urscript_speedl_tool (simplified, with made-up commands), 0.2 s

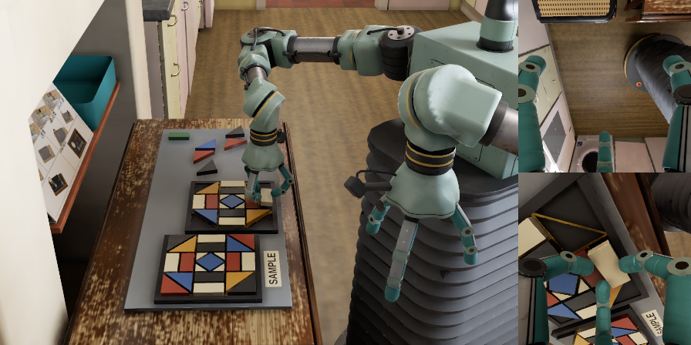R 16 806 1218, 0 100 1, 52 0 -85, 29, tips 0 -23 132, 23 13 133, -17 7 131. L 218 547 679, 0 100 0, -51 0 86, 142, tips 0 82 147, 71 -41 147, -71 -41 147. Base. Camera 1600, 1 52 85, 100 -1 0

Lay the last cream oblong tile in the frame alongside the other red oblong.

right: speedl(in_tool([-0.002, 0.002, 0.024, 0.00, 0.01, 0.04]), a=5)
right: rq_move(229)
right: set_thumb([0.000, 0.000, 0.000])
right: set_index([0.000, 0.000, 0.000])
right: set_middle([0.000, 0.000, 0.000])
left: speedl(in_tool([0.000, 0.000, 0.000, 0.00, 0.00, 0.00]), a=5)
left: rq_move(0)
left: set_thumb([0.000, 0.000, 0.000])
left: set_index([0.000, 0.000, 0.000])
left: set_middle([0.000, 0.000, 0.000])
set_base([0.000, 0.000, 0.00])
